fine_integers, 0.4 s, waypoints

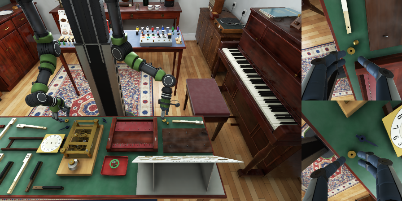R 322 -163 849, 1 0 -100, 87 -50 1, 28, tips 0 -23 146, 12 22 146, -12 22 146. L 328 484 864, 0 0 -100, 95 -32 0, 28, tips 0 23 145, 12 -22 146, -12 -22 146. Base. Camera 980 401 1655, -71 0 -71, 1 100 -1
32191,-16265,84906,27192,15694,135,2826,0,-2323,14576,1152,2202,14647,-1151,2224,14630,32810,48447,86431,25515,18312,-63,2805,0,2324,14521,1152,-2171,14617,-1151,-2212,14630,0,0,0

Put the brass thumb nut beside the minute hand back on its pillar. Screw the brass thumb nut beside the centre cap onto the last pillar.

32167,-16309,84695,27203,15674,92,2799,0,-2315,14580,1151,2214,14641,-1152,2183,14623,32694,48571,84679,25528,18380,21,2732,0,2233,14482,1151,-2182,14611,-1152,-2178,14629,1,57,1
